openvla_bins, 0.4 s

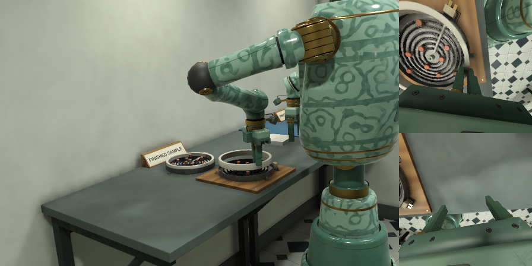R 386 10 1774, 8 97 23, 52 -24 82, 90. L 201 100 1540, 7 97 23, 39 18 -90, 9. Base. Camera 551, -7 -97 -23

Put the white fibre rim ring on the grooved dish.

128 128 128 128 128 128 208 129 133 130 128 128 128 15 128 128 128
